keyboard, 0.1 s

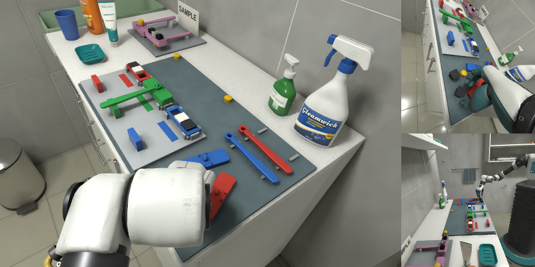R -21 420 227, 0 100 0, 11 0 99, 37, tips 15 21 124, 24 73 125, 6 73 125, -10 40 66, -21 39 60. Base. Camera 485, 3 71 70, 100 -4 0

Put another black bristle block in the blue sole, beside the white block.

> a1 f6
